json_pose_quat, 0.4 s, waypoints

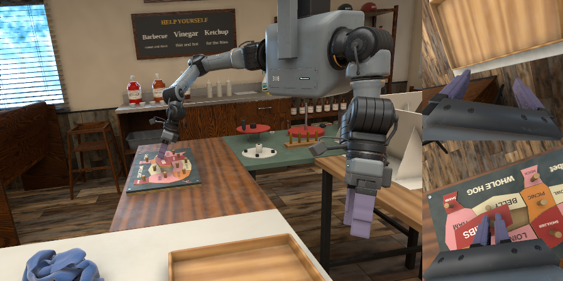R 430 -466 96, 36 -22 -91, -52 -85 0, 14. L 434 468 172, 34 13 -93, -73 -59 -35, 94. Base. Camera 911 740 487, -51 -82 -26, -83 55 -7
{"right": {"position": [0.430, -0.466, 0.096], "rotation": [0.057, 0.939, -0.266, 0.209], "gripper": 0.014}, "left": {"position": [0.434, 0.468, 0.172], "rotation": [0.136, -0.881, 0.434, -0.128], "gripper": 0.094}, "base": [0.000, 0.000, 0.000]}

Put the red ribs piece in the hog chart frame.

{"right": {"position": [0.394, -0.508, 0.070], "rotation": [0.071, 0.918, -0.332, 0.204], "gripper": 0.000}, "left": {"position": [0.434, 0.468, 0.173], "rotation": [0.136, -0.881, 0.434, -0.127]}}
